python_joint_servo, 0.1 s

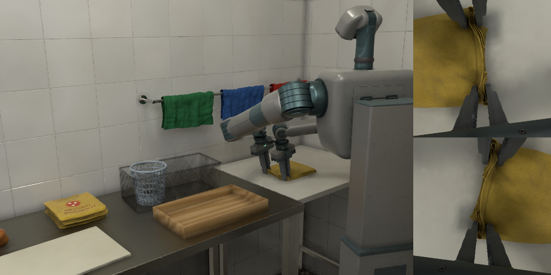R joints 66 2 -92 77 58 -91 52, 605 48 17, 13 -19 -97, 41 -88 23, 18. L joints 64 21 -76 65 73 -72 -115, 731 107 17, 7 -22 -97, -41 88 -23, 17. Torso joints 884. Base. Camera -1235 810 710, 95 -18 -24, -20 -98 -2
right.servo_j([1.159, 0.031, -1.601, 1.339, 1.005, -1.596, 0.911])
right.gripper.move(0.018)
left.servo_j([1.112, 0.367, -1.325, 1.129, 1.275, -1.248, -2.006])
left.gripper.move(0.017)
torso.move(0.884)
base.move(0.000, 0.000, 0.000)

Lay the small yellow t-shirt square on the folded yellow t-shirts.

right.servo_j([1.158, 0.035, -1.608, 1.335, 0.998, -1.595, 0.907])
right.gripper.move(0.009)
left.servo_j([1.108, 0.353, -1.321, 1.103, 1.281, -1.240, -2.020])
left.gripper.move(0.009)
